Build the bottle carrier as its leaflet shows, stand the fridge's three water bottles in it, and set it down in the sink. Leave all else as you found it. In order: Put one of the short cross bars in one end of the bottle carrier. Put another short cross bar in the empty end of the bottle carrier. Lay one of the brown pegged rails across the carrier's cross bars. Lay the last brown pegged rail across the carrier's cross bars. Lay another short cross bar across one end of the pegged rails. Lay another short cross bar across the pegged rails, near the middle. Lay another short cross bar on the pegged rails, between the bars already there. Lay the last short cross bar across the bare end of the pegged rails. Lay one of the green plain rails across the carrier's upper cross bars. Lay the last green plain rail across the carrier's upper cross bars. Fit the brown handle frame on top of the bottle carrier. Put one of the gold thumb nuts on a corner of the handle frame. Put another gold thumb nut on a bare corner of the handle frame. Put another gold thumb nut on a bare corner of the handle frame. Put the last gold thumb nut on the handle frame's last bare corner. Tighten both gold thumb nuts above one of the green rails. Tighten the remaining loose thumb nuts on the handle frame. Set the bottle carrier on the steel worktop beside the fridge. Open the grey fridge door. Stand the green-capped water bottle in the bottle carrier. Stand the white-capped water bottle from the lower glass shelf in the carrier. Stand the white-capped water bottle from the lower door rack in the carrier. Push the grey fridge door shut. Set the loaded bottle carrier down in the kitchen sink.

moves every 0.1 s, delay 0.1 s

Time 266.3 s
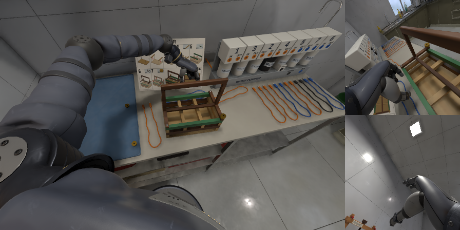C555 R536434317522502597495400503096t515488623i521606624m504606625r487607622l472604602e599491251 L520618380511597480401511497028t515484624i515424626m506457575r490460566l479461560e439554340 E525555

L436514499488482496500e444514479
L435517500488482496500i500505500m500500499r500500499l500500499
L436519500488482496500i500501500r499500500
L437520500488482496500
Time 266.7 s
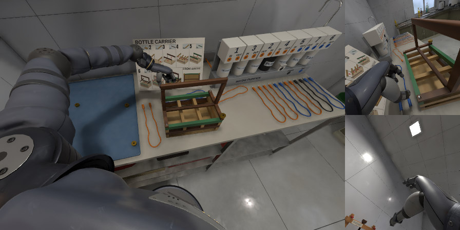C555 R536434317522502597495400503096t515488623i521606624m504606625r487607622l472604602e599491251 L493624380524592469406514469025t515482624i515427626m506457574r490460566l479461560e415558332 E525555

L438523499488482496500m500500501e467519474
L439525499488483496500e472520473
L439527499489483496500e477521475
L440528500489483496500e483522478
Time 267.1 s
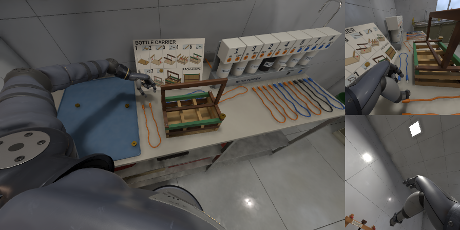C555 R536434317523502597495400503096t515488623i521606624m504606625r487607622l472604602e599491251 L467634379539584461418512443025t515481624i515426626m506457574r490460566l479461559e400566321 E525555

L440529500489483497500e488523481
L442528499489484497500e493523483
L444527498489484497500e497524485
L455522498491487497500e501522490
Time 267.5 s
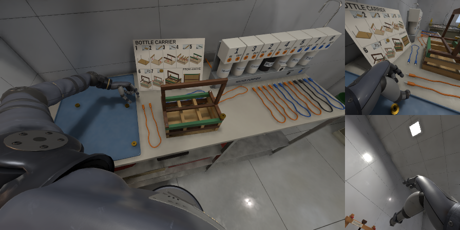C555 R536434317522502597495400503096t515488623i521606624m504606625r487607622l472604602e599491251 L443645379553575460436505424025t515481624i515425626m506457575r490460566l479461559e395575312 E525555

L469516498494491498500e503516494
L484509499497495499500e503509498
Le501503499
L500500500
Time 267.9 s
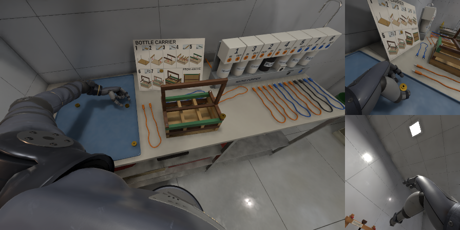C555 R536435317522502597495400503096t515488623i521606624m504606625r487607622l472604602e599491251 L431651378560570461445500416025t515481624i515425626m506457575r490460566l479461559e396582309 E525555

hold
hold
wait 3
L501504500
L501509500
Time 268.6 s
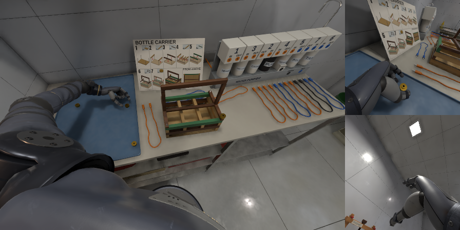C555 R536434317523502597495400503096t515488623i521606624m504606625r487607622l472604602e599491251 L431651378560570461445500416025t515481624i515425626m506457575r490460566l479461559e395582309 E525555

L500511500
L499511500500500501500e507510501
L500511500e508512500
L500509499
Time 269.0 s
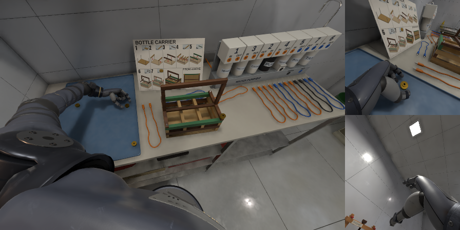C555 R536434317523502597495400503096t515488623i521606624m504606625r487607622l472604602e599491251 L431655378559571461445500416025t515481624i515425626m506457575r490460566l479461559e398586310 E525555

L501505499
hold
hold
hold
